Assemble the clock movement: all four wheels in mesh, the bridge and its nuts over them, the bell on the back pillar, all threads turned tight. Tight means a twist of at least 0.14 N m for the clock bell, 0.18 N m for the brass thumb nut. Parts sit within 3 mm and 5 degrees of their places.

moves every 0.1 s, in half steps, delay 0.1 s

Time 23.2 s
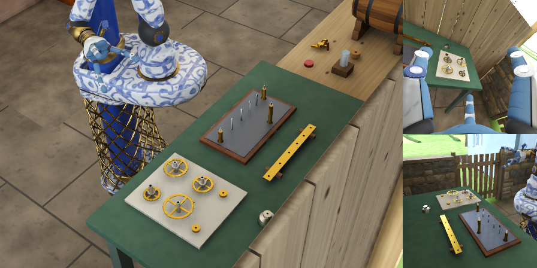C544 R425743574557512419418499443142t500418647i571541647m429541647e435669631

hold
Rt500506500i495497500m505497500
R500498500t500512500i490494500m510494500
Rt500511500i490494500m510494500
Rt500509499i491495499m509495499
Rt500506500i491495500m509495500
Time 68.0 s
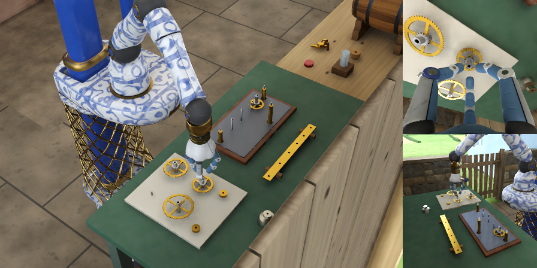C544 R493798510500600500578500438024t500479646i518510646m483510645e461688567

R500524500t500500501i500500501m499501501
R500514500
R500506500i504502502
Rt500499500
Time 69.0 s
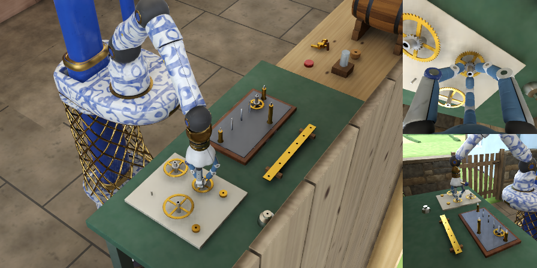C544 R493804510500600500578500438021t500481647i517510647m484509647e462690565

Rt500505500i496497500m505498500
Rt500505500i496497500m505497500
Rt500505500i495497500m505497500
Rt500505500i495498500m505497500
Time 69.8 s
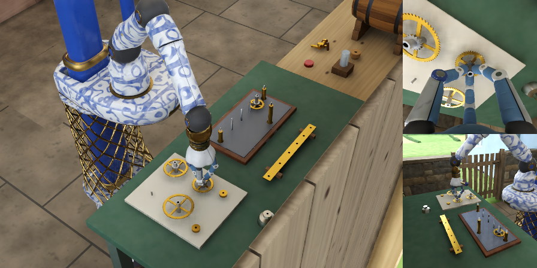C544 R493804510500600500578500438008t500488647i511506646m490505647e462690565

Rt500510495i487492492m514493492
hold
hold
R500490500
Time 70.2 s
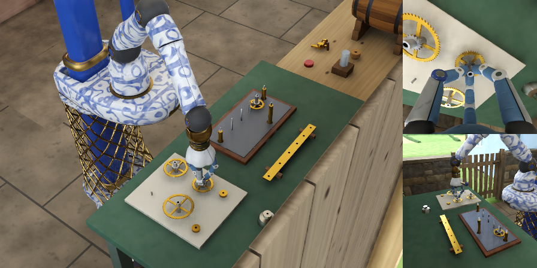C544 R493804510500600500578500438007t500489646i511506646m490505646e462690565

R500480500
R503466503498500499500
R507456509493500497500
R522456529486500492500
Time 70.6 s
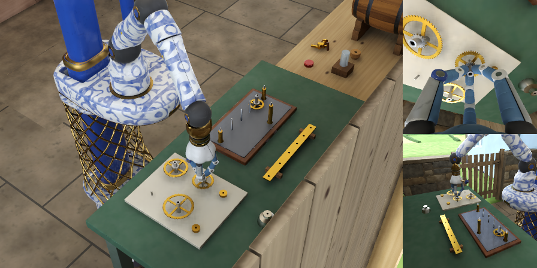C544 R494797511502600497578497438007t500489646i511506646m491505646e460686569

R539462552480500485500
R546472564476500479500
R548478569475500476500
R549482574476498474500
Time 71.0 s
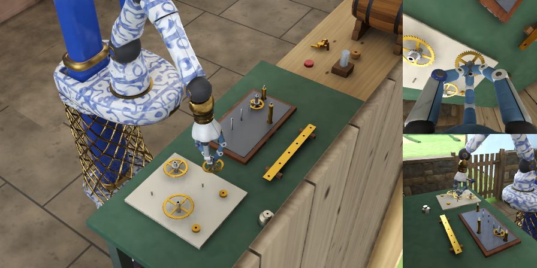C544 R502792521514598483577479439007t500489646i511506646m491505646e457679580

R550484576478498471500
R545486576481498468500
R542486575485498469500
R542486575489498469500
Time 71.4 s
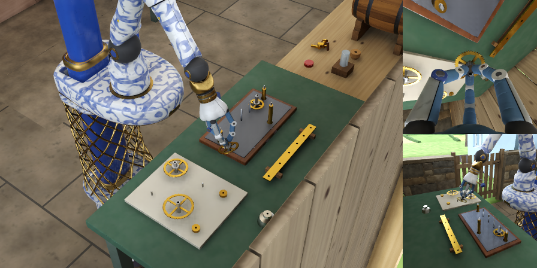C544 R513788537535588468570453446007t500489646i511506646m491505646e452672593

R541486577495496472500m514495492
R539486576505496485500
R539486576514494497500
R536486572518496508500
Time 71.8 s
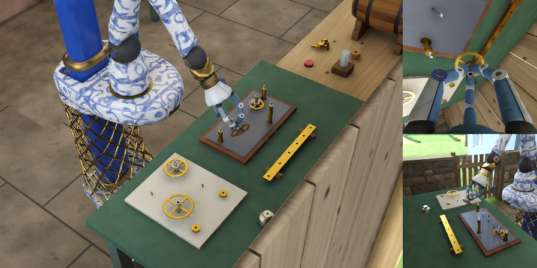C544 R522785554548582468563443447007t500489646i511506646m491505646e449670599

R531486564520496515500
R532486566522496520500
R532486571522498525500e519504517
R532486577522498529500
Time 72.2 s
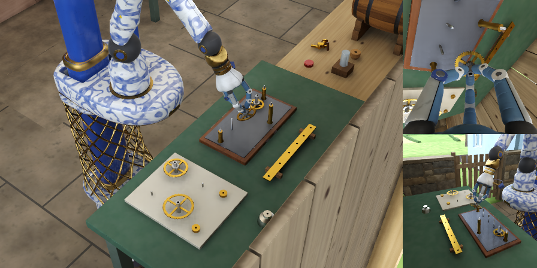C544 R529782571536592484571462441007t500489646i511506646m491506646e452670608

R530486581521500531500
R528490580517500531500
R526498575512498532500
R519510561511498529500
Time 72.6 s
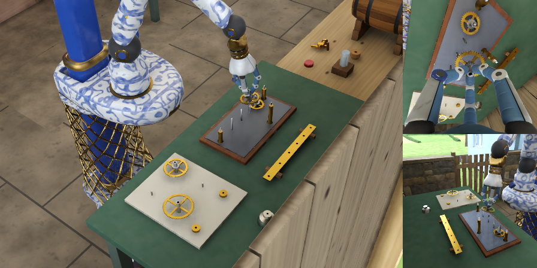C544 R534780589513599496577487438007t500489646i511506646m491506646e461673610

R514524539509500524500
R506528520505500518500
R501522507
R500512500
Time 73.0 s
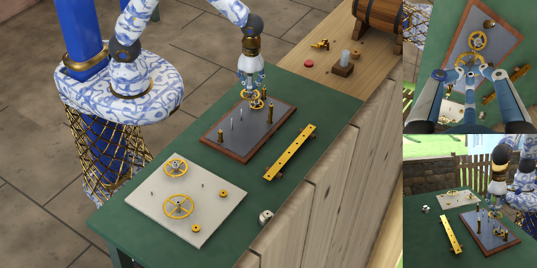C544 R536785595500600500578500438007t500489646i511506646m491506646e470677611

hold
R500502500
hold
hold
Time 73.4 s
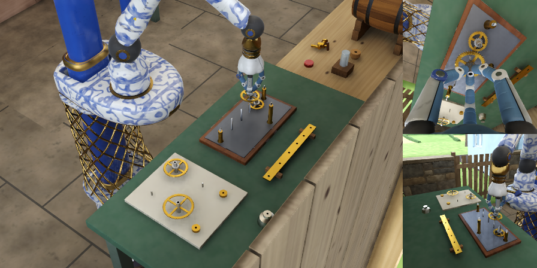C544 R536786595500600500578500438007t500489646i511506646m491506646e471677611

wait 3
R499502497
R500506496501500498500
R499508497
R498510499501500498500
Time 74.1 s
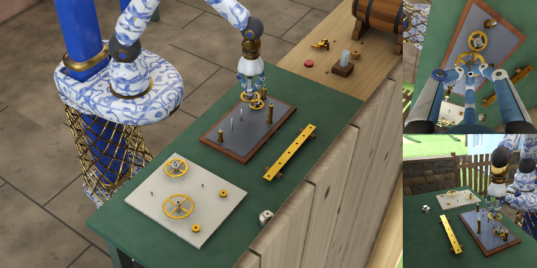C544 R536787594501600501578500438007t500489646i511506646m491506646e471678610

R500510500
R500510500
R500510500
R500510500
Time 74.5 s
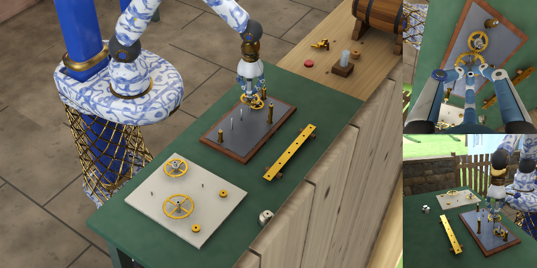C544 R536789594501600501578500438007t500489646i511506646m491506646e472678610

R500510500
R500510500i486492491m513494492
R500510500
R500510500
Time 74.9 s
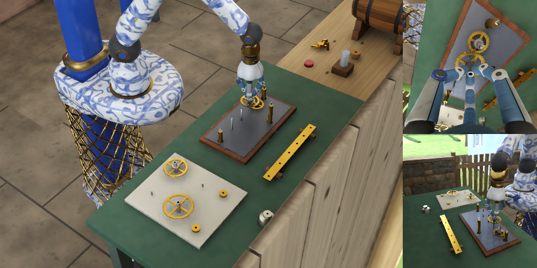C544 R536792594501600501578500438007t500489646i511506646m491506646e473679610

R500510500
R500510500
R498510499
R498510499
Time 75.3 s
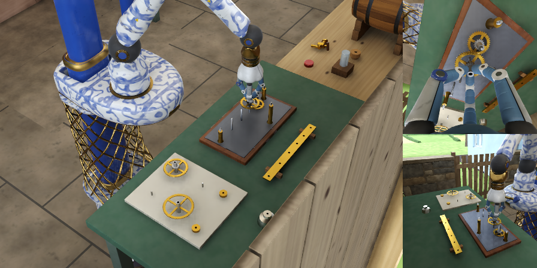C544 R536795594501600501578500438007t500489646i511506646m491505646e475680610

R500510500
R500508500
R500508500
R500510500
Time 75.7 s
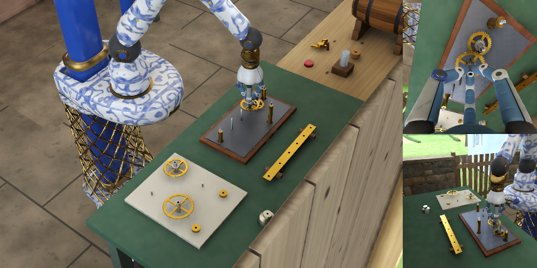C544 R536797594501600501578500438007t500489646i511506646m491506646e476681610

R500510500
R500510500
R498510499
R500510500
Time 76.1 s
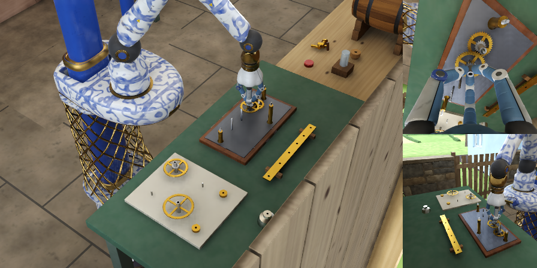C544 R536799594501600501578500438007t500489646i511506646m491506646e477682609

R500508500
R500508500
R498510499
R500510500
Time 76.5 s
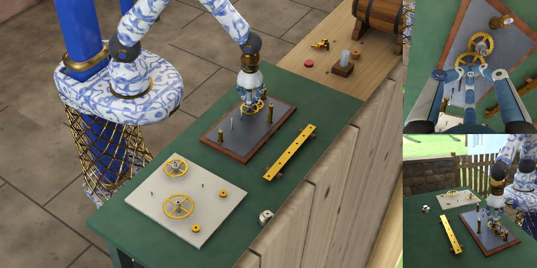C544 R536801594501600501578499438007t500489646i511506646m491505646e478682609

R500510500
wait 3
Rt501506497i490495495m509496496
R500498500t500502499i497498499m503499499
R500496500t500499500i501500500m499500500
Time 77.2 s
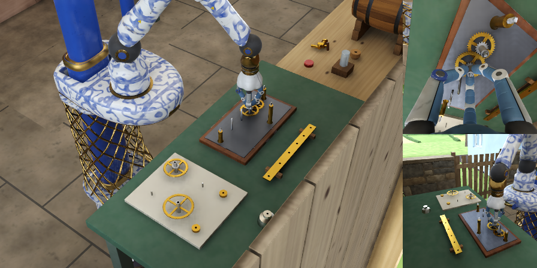C544 R536803594501600501578499438007t500489646i511506646m491506646e479683609

R500494500t500499500i501500500m499501500
R500486500t500498499i501501499m499501499
R500478500t500498499i502501499m498501499
R499462497500500496500t500494500i505503500m494503500
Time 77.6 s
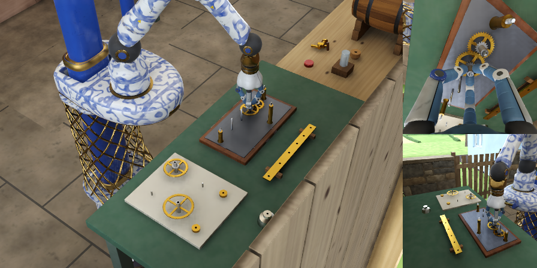C544 R536800594501600501578499438012t500486646i513507646m489507646e477682609

R498448490498500490500t500492501i507504501m492504501
R492444468496500485500t500493501i505504501
R486448446492500479500m496502500
R479460428490500474500i501501500
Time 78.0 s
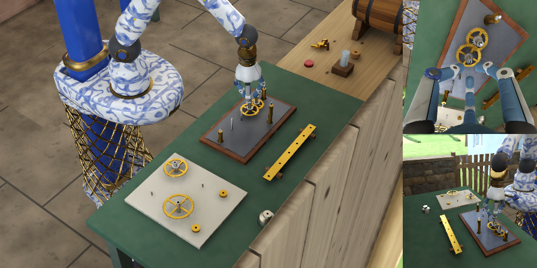C544 R535790589510599498578491438027t500478646i519511647m482510647e466675608

R472474418487500470500t500499500m499501500
R467486416482502470500
R463490419479502473500
R456494422476502474500
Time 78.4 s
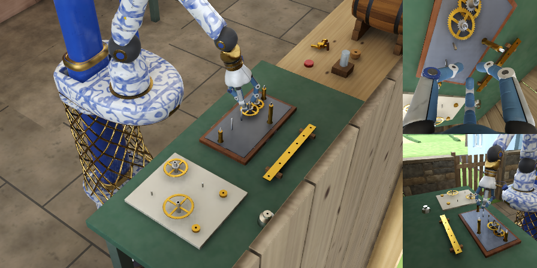C544 R530784571532594488573467440029t500477647i520511647m481511647e454671605

R450498424475502478500
R445500426474504484500
R439502430478504490500
R435502435486504503500
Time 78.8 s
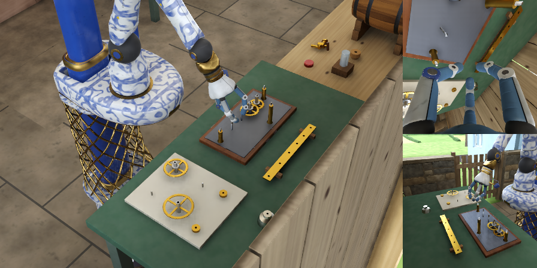C544 R519784554545585471566447446029t500477647i520511647m481511647e446669602

R430500435494504515500
R430500441505504524500
R424500443513504530500
R423500447517504531500
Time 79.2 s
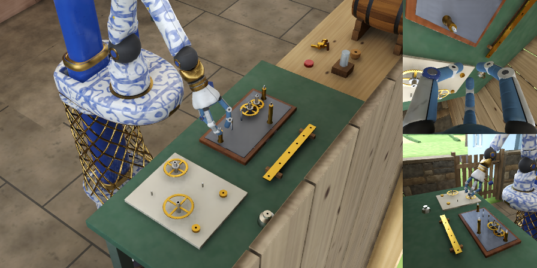C544 R504784541534589469570454446029t500477647i520511647m481511647e443669600

R420500452519504532500
R418506458520502528500
R416510461522502525500
R420516468522502520500
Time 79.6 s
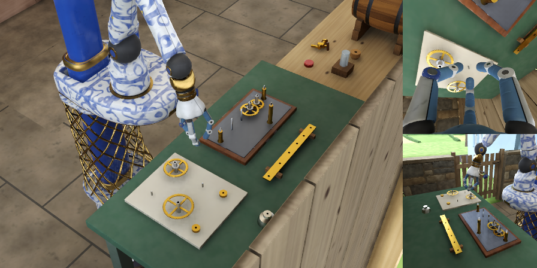C544 R486785532514597482577478440029t500477647i520511647m481511647e445670594

R428524475521500518500
R451532483518500514500
R470536489515500511500
R486530496510500507500
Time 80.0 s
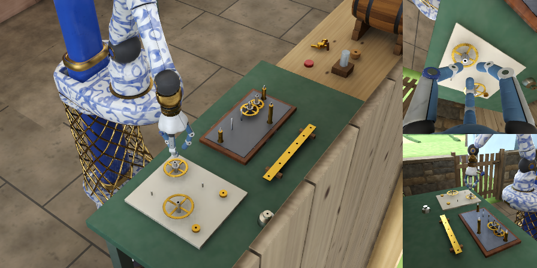C544 R472791527502600496578496438029t500477647i520511647m481511647e448674584

R496518498
R500508500502500501500
R500502500
hold
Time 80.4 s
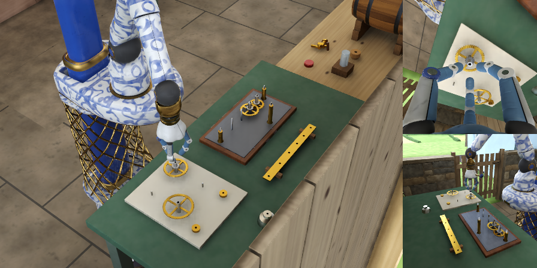C544 R471794527500600500579500438029t500477647i520511647m481511647e449675582

hold
R500500500
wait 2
R500508500t500502499i497499499m502499499
R500518500t500505498i493496497m507496497
R500528500t500501500i498499499m502499499
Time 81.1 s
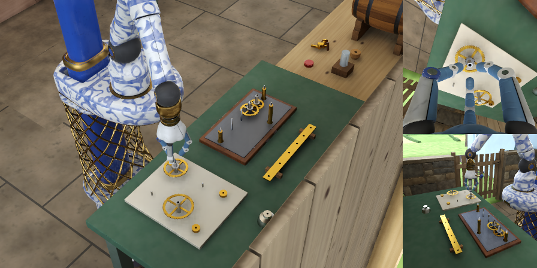C544 R471796527500600500579500438024t500479646i517510646m483510646e450676580

R501536498t500504499i495497498m505497498
R500534500t500507497i491495496m509495496
R500524500t500500501i501500501m499500501
R500512500t500496502i506503503m494503503
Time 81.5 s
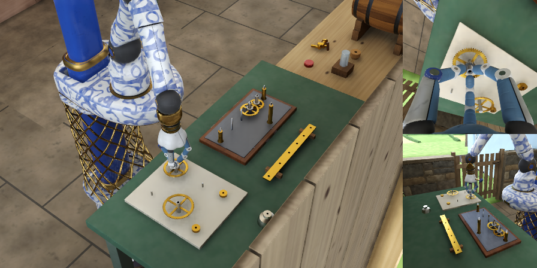C544 R471803527500600500579500438012t500484644i511506643m489506643e452679576

R500506500i508505504m492505504
Ri504503502m496503502
Ri501501500m499501500
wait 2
Rt500505500i496497500m504497500
hold
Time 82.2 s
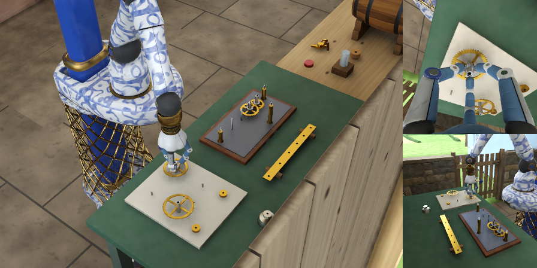C544 R471804527500600500579500438025t500479646i518511646m482511646e452679576

Rt500505500i496498500
Rt500505500i495498500m504498500
Rt500505500i496498500m504498500
Rt500505500i496497500m504498500
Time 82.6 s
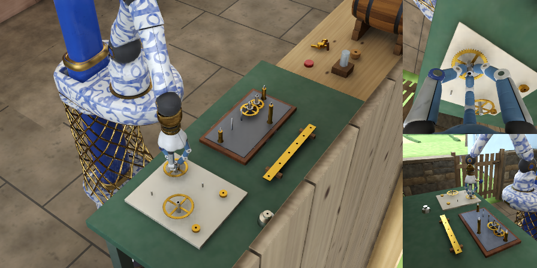C544 R471804527500600500579500438013t500486647i513508647m487508647e452679576

Rt500505500i495497500m505497500
Rt500502499i497498498m503498498
Rt500506497i492495495m508495495
Rt500510494i487492491m513493491
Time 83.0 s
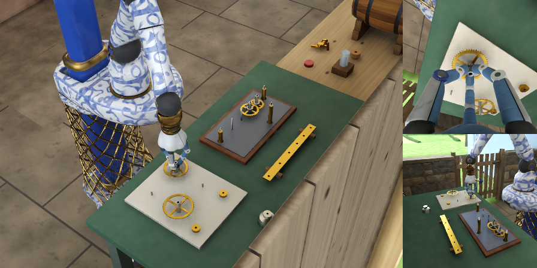C544 R471804527500600500579500438009t500488647i511506647m489506647e452679576

Rt500511494i486492492m514493492
Rt500510494i487493492m513493492
hold
hold
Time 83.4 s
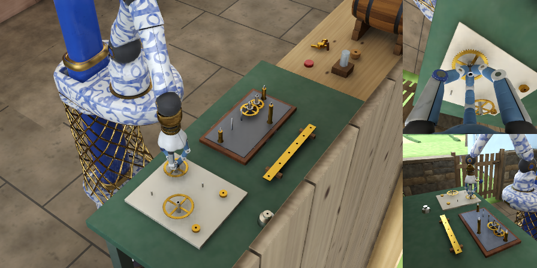C544 R471804527500600500579500438007t500489646i510506646m489506646e452679576

R500490500
R500480500
R502464501498500499500
R507450503494500498500
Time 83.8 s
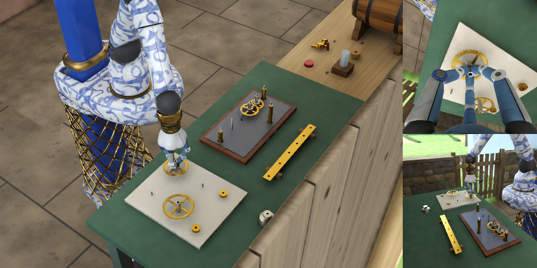C544 R471801527500600500579500438007t500489646i510506646m489506646e451677579

R526442509487500494500
R548444514482500490500
R565454522480500485500
R573464527478500481500
